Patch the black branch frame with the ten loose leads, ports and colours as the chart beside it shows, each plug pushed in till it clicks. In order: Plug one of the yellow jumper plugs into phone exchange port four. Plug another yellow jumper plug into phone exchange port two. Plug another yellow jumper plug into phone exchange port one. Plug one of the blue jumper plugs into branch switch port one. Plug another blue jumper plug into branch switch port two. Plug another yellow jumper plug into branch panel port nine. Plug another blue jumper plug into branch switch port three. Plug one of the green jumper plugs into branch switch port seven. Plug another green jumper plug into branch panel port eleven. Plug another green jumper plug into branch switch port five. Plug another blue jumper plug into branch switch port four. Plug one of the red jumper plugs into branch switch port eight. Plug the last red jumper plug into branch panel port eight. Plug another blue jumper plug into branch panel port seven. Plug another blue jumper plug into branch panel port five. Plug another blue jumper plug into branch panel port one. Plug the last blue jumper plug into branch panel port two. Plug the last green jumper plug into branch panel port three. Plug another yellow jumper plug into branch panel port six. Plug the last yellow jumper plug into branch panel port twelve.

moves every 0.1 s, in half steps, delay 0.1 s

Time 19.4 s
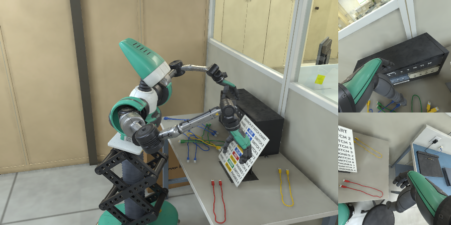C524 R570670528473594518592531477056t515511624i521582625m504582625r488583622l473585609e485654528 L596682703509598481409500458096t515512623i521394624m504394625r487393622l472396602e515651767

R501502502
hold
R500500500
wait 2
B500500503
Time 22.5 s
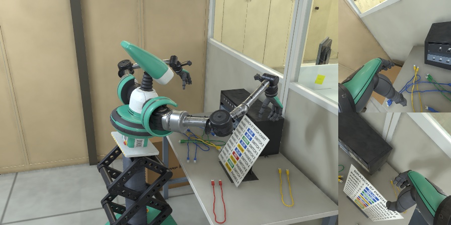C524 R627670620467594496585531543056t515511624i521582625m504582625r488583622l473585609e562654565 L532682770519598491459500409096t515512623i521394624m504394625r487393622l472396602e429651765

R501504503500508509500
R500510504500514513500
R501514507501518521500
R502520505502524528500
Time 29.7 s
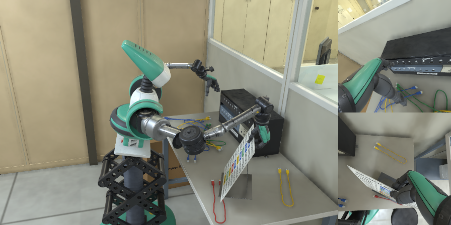C524 R598679570448577537578561484000t516542623i521553626m505554623r488555620l473552609e528658534 L573682736515598485429500429096t515512623i521394624m504394625r487393622l472396602e475650768

R513500447502534502500
R518500439502540502500
R518500435502544500500
R518500431502546500500
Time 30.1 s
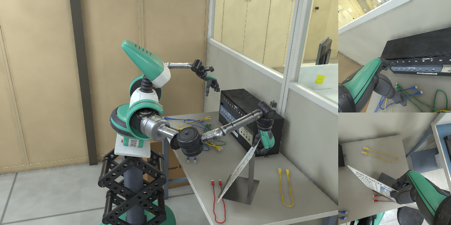C524 R602680559458576550571562466000t516542623i521553626m505554623r488554620l473552609e526659532 L573682736515598485429500429096t515512623i521394624m504394625r487393622l472396602e475650768

R518500431502546500500
R516500431504546500500
R516500431504548500500
R516502433502546500500
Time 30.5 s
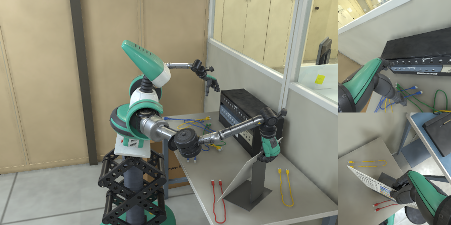C524 R607681546478574563556563446000t516542623i521553626m505554623r488554620l473552609e523659529 L573682736515598485429500429096t515512623i521394624m504394625r487393622l472396602e475650768

R515506441502542500500m500495498r500499500l500498499
R513510449502538498500
R510518459502530498500e489498491
R507524468502522500500
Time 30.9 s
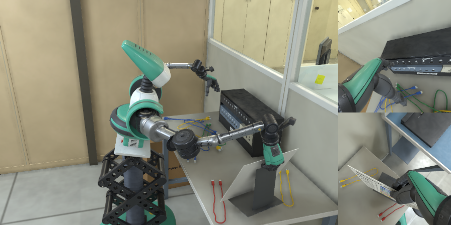C524 R611683534498573568538563433000t516542623i521553626m504554624r488554620l472551609e522659528 L573682736515598485429500429096t515512623i521394624m504394625r487393622l472396602e475650768

R504526482500512500500
R501526492500506500500
R498520498
R498512500
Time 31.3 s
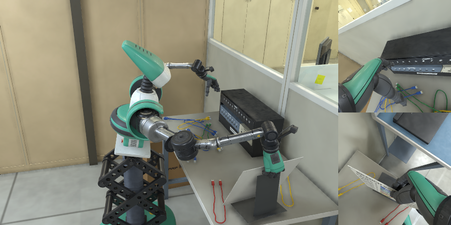C524 R612689530503573568533563430000t516542623i521553626m504554624r488554620l472551609e520660527 L573682736515598485429500429096t515512623i521394624m504394625r487393622l472396602e475651768

hold
hold
hold
R498500500502500500500
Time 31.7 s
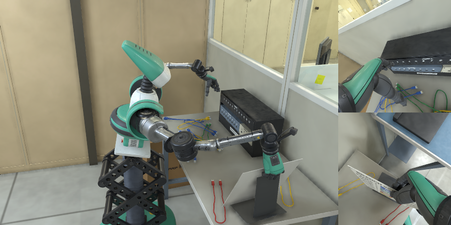C524 R612690530503573568533563430000t516542623i521553626m504554624r488554620l472551609e519661526 L573682736515598485429500429096t515512623i521394624m504394625r487393622l472396602e475651768

R498504500
R498508500
R500510500
R500510500
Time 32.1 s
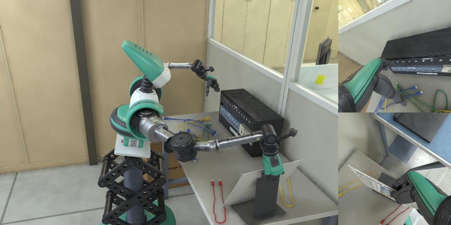C524 R612692530503573568533564430000t516542623i521553626m504554624r488554620l472551609e519661526 L573682736515598485429500429096t515512623i521394624m504394625r487393622l472396602e475651768

R498508500
R498496502
hold
hold
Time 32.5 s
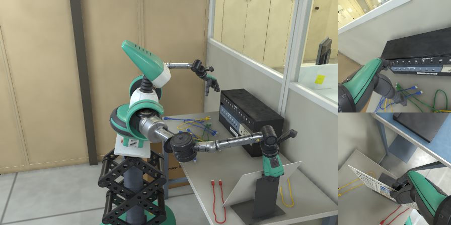C524 R612692530503573568533564430000t516542623i521553626m504554624r488554620l472551609e519662526 L573682736515598485429500429096t515512623i521394624m504394625r487393622l472396602e475651768

hold
R498496500t507534481i497474486r500498499l500499500
hold
R498498500500500500500t504522490i498484493m500497499r500499500
Rt501504499i499497499m500499500r501500500l500500499
Rt500499500i500501500m500501500r500501500l500501500
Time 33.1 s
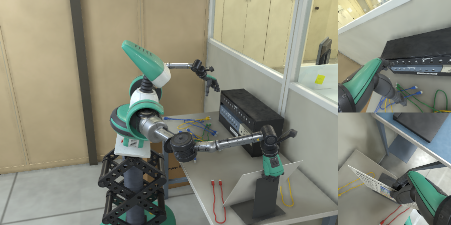C524 R612692530503573568533563430000t515541624i520553626m504554624r488554620l472551609e519662526 L573682736515598485429500429096t515512623i521394624m504394625r487393622l472396602e475651768

Rt501499500i502502500m500502500r500502500l500502500
Rt501499500i501502500m500502500r500503500l500503500
Rt501498500i500502500m500503500r500503500l500503500
Rt500493500i500510500m500508500r500508501l500509500
